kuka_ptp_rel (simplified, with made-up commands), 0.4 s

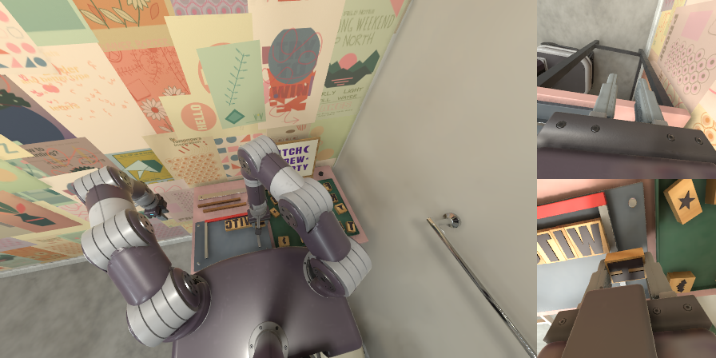R joints -28 55 18 109 16 -1 11, 347 -39 69, 0 -1 -100, 1 -100 1, 49. L joints 28 61 19 70 0 30 -118, 473 410 85, 0 0 -100, 100 1 0, 28. Torso joints 884. Base. Head -12 54. Camera 14 -12 899, 57 -12 -81, -20 -98 0

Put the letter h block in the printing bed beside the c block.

R: PTP_REL {A1 -2.87, A2 7.98, A3 -14.30, A4 4.90, A5 1.04, A6 1.69, A7 12.37}
R: GRIP(39.3)
L: PTP_REL {A1 -0.01, A2 -0.08, A3 0.04, A4 0.09, A5 -0.01, A6 -0.07, A7 0.02}
